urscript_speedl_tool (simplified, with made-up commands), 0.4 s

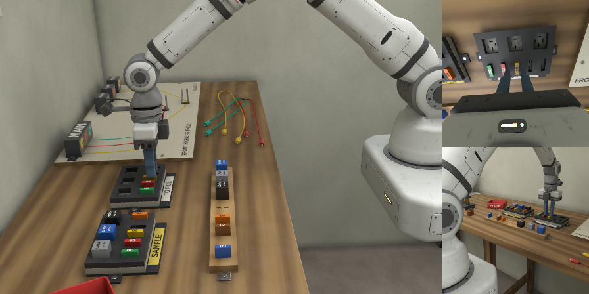R -176 499 1013, -1 100 0, -1 0 100, 22. Camera 558, -2 41 91, 100 4 0

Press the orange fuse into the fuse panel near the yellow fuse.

speedl(in_tool([-0.122, -0.135, -0.027, 0.00, 0.00, 0.00]), a=5)
rq_move(205)
